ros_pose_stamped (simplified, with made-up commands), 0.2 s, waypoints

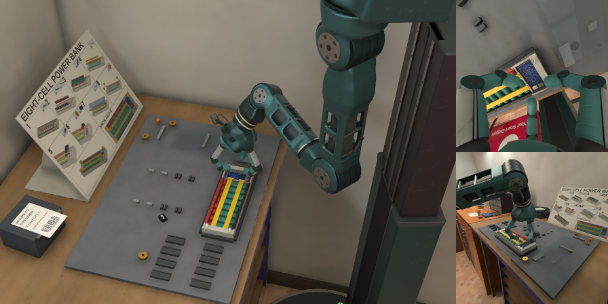R 284 -183 64, 0 0 -100, -98 -22 0, 44, tips 0 -30 137, 27 15 137, -26 15 136. Base. Camera 345 1035 1267, -2 -73 -68, -100 3 0
pose: {position: {x: 0.2837, y: -0.1830, z: 0.0636}, orientation: {x: 0.781, y: -0.625, z: 0.001, w: 0.000}}
gripper: {position: 0.0444}
thumb: {thumb_x: 0.0000, thumb_y: -0.0304, thumb_z: 0.1370}
index: {index_x: 0.0267, index_y: 0.0154, index_z: 0.1368}
middle: {middle_x: -0.0263, middle_y: 0.0152, middle_z: 0.1365}
base: {forward: 0.0000, left: 0.0000, turn_left: 0.000}

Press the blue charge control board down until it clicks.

pose: {position: {x: 0.2838, y: -0.1827, z: 0.0635}, orientation: {x: 0.781, y: -0.625, z: 0.001, w: 0.000}}
gripper: {position: 0.0721}
thumb: {thumb_x: 0.0000, thumb_y: -0.0525, thumb_z: 0.1502}
index: {index_x: 0.0462, index_y: 0.0264, index_z: 0.1504}
middle: {middle_x: -0.0459, middle_y: 0.0267, middle_z: 0.1501}
base: {forward: 0.0002, left: 0.0000, turn_left: 0.000}
